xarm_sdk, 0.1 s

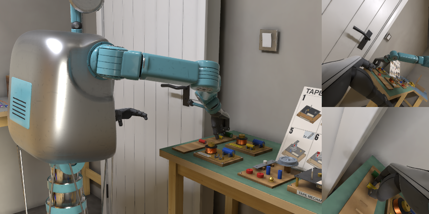R 630 -171 843, 0 0 -100, 100 0 0, 4, tips 15 34 124, 16 62 125, 6 44 74. L 362 85 901, -14 -98 -14, -97 17 -20, 96, tips 15 12 123, 21 -106 124, 4 -106 125. Base. Camera -603 -1310 1342, 61 76 -22, 78 -62 0
right.set_servo_cartesian([630.2, -171.1, 843.4, 179.7, -0.2, 90.1])
right.set_gripper_position(36)
right.move_thumb(15.0, 33.8, 124.1)
right.move_index(15.5, 61.9, 125.1)
right.move_middle(6.4, 43.7, 74.4)
left.set_servo_cartesian([362.4, 84.9, 901.3, -125.9, -76.1, -153.3])
left.set_gripper_position(850)
left.move_thumb(15.2, 12.0, 123.1)
left.move_index(21.2, -105.6, 124.3)
left.move_middle(4.1, -106.2, 125.3)
base.move(0.0, 0.0, 0.0)

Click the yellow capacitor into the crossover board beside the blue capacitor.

right.set_servo_cartesian([630.2, -171.1, 843.3, 179.7, -0.2, 90.1])
right.set_gripper_position(0)
right.move_thumb(16.0, 41.8, 121.6)
right.move_index(17.1, 51.7, 122.6)
right.move_middle(6.4, 43.7, 71.4)
